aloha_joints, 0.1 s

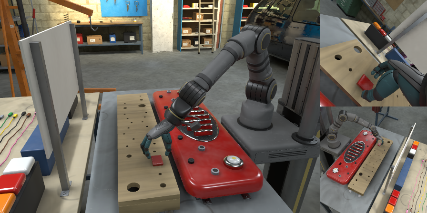R joints -39 27 -9 95 -30 30 54, 531 239 939, 0 0 -100, 100 1 0, 45, tips 13 10 105, 18 68 105, 3 68 105. Torso joints 520. Base. Camera 623 846 1374, -15 -90 -41, -99 16 0
[-0.673, 0.468, -0.151, 1.652, -0.523, 0.526, 0.940, 0.56, 0.013, 0.010, 0.105, 0.018, 0.068, 0.105, 0.003, 0.068, 0.105, 0.520, 0.000, 0.000, 0.000]

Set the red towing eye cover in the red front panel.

[-0.676, 0.473, -0.157, 1.656, -0.529, 0.514, 0.949, 0.55, 0.013, 0.010, 0.105, 0.018, 0.068, 0.105, 0.003, 0.068, 0.105, 0.520, 0.000, 0.000, 0.000]
